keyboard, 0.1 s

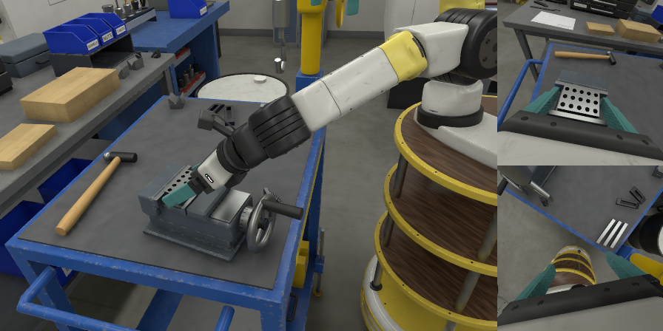R 175 190 865, 0 100 0, -49 0 87, 110. L -150 445 571, -69 64 33, 43 0 90, 92. Camera 1475, -3 58 82, 100 6 0

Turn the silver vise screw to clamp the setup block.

L> d2 r3 s1
